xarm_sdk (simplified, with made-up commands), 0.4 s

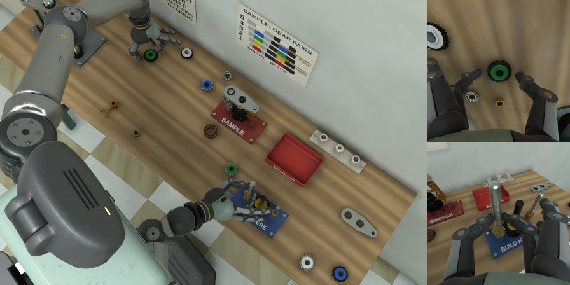R 439 -47 138, 89 -17 -42, -18 -98 4, 9, tips 0 -16 144, 23 78 145, 0 10 147, -23 81 144. L 529 547 30, -2 -10 -99, -98 18 0, 61, tips 0 40 145, 23 -101 131, 0 -38 147, -23 -103 129. Base. Camera 154 -229 1448, 22 26 -94, 76 -65 0
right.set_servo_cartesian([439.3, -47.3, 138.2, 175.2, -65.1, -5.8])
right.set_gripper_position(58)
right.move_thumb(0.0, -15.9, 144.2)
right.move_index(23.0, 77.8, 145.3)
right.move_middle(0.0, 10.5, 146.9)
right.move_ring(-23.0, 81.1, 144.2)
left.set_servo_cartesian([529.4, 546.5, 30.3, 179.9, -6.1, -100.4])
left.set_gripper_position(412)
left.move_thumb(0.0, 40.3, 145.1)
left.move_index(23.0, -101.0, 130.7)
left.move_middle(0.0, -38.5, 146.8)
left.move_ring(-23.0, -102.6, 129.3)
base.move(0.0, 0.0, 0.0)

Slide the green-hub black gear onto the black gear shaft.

right.set_servo_cartesian([438.9, -48.5, 113.8, 175.2, -65.1, -5.8])
right.set_gripper_position(0)
right.move_thumb(0.0, -1.0, 137.5)
right.move_index(23.0, 78.2, 145.1)
right.move_middle(0.0, -12.6, 134.9)
right.move_ring(-23.0, 80.8, 144.3)
left.set_servo_cartesian([530.1, 546.2, 16.2, 179.9, -6.1, -100.5])
left.set_gripper_position(241)
left.move_thumb(0.0, 32.8, 145.2)
left.move_index(23.0, -102.8, 129.5)
left.move_middle(0.0, -30.8, 146.8)
left.move_ring(-23.0, -102.0, 129.5)
base.move(0.1, 0.0, 0.0)
